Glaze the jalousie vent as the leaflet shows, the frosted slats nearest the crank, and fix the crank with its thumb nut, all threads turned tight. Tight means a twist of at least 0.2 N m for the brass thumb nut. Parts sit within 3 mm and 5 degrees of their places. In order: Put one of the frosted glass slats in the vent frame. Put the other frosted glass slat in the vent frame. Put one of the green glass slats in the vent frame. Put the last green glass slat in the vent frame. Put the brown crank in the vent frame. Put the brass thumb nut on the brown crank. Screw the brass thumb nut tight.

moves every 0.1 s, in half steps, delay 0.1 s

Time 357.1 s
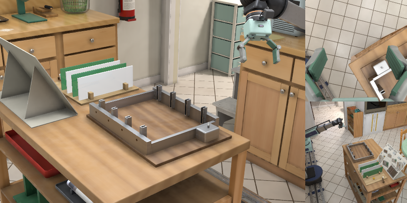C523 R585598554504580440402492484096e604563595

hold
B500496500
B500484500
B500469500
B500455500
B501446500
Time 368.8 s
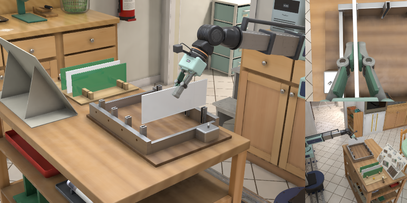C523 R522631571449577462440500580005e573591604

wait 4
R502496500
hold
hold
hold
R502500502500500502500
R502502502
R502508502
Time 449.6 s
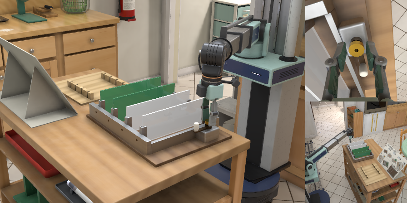C523 R550652567500600500550500414035e559598590

R500500500500370500500
R500500500500370500500
R500502500500370500500
R500502500500370500500
R500500500500370500500
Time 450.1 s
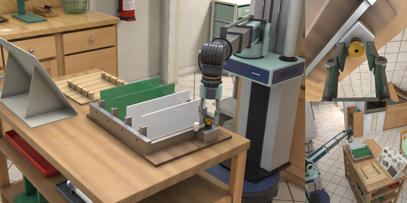C523 R550653567500600500600500495035e559599590

R500500500500370500500
R500500500500370500500
R500500500500370500500
R500500500500370500500
R500500500500370500500
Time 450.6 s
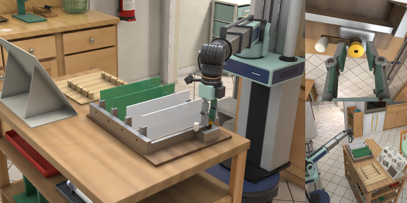C523 R550653567501600500558500581035e559599590

R500500500500370500500
R500500500500368500500
R500500500500372500500
R500500500498390500500
R500500500498416500500
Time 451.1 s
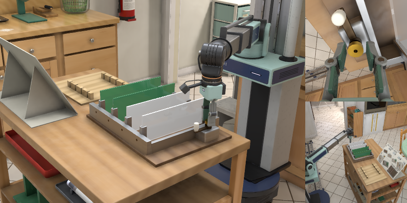C523 R550653567500600501464500593035e559599590

R500500500500450500500
R500500500500476500500
hold
hold
hold
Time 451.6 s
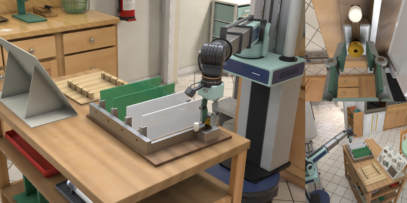C523 R550653567500600500437500578035e559599590

R500500500500510500466
R500500500500526500500
R500500500500562500500
R500500500500596500500
R500500500500620500500
R500500500500628500500
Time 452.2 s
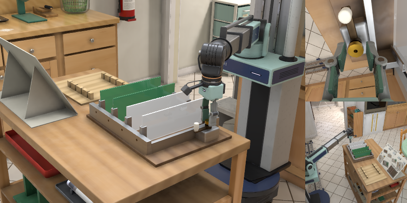C523 R550653567500600500465500594035e559599590

R500500500500630500500
R500500500500630500500
R500500500500630500500
R500500500502630500500
R500500500502630500500
